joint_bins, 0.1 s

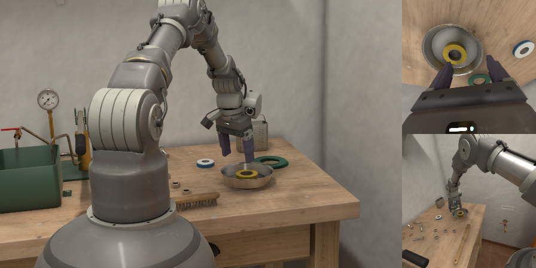R joints -17 58 -6 76 3 36 24, 653 140 82, 19 -1 -98, 19 98 3, 78. Torso joints 239. Camera -741 -689 609, 79 54 -27, 56 -83 -4

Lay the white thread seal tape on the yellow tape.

124 130 130 124 125 124 123 211 128
